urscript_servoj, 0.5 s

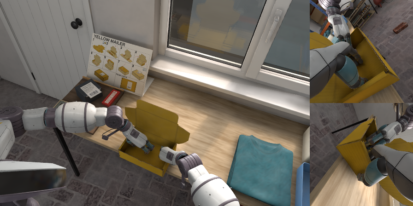R joints 80 57 -72 110 64 -32 -51, 723 -160 791, 62 -1 -79, 0 100 -1, 6, tips 23 46 151, 30 72 153, 6 74 152. L joints 89 40 -78 102 80 -49 -41, 690 9 784, 22 -3 -98, 3 100 -2, 57, tips 21 -19 153, 29 -96 154, 6 -97 154. Torso joints 421. Base. Camera 101 -323 1895, 61 27 -75, 43 -90 3
servoj([1.3962, 0.9947, -1.2626, 1.9240, 1.1140, -0.5653, -0.8848]) # right
rq_move(241) # right
set_thumb([0.023, 0.046, 0.151]) # right
set_index([0.030, 0.072, 0.153]) # right
set_middle([0.006, 0.074, 0.152]) # right
servoj([1.5530, 0.7013, -1.3582, 1.7759, 1.4011, -0.8597, -0.7213]) # left
rq_move(133) # left
set_thumb([0.021, -0.019, 0.153]) # left
set_index([0.029, -0.096, 0.154]) # left
set_middle([0.006, -0.097, 0.154]) # left
set_torso([0.421])
set_base([0.000, 0.000, 0.0000])

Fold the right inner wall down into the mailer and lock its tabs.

servoj([1.4081, 0.9751, -1.2663, 1.9250, 1.0654, -0.6254, -0.8544]) # right
rq_move(218) # right
set_thumb([0.021, 0.038, 0.153]) # right
set_index([0.030, 0.078, 0.154]) # right
set_middle([0.006, 0.076, 0.154]) # right
servoj([1.5459, 0.6977, -1.3650, 1.7635, 1.3957, -0.8564, -0.7303]) # left
rq_move(132) # left
set_thumb([0.022, -0.019, 0.153]) # left
set_index([0.030, -0.097, 0.155]) # left
set_base([0.000, 0.000, 0.0001])
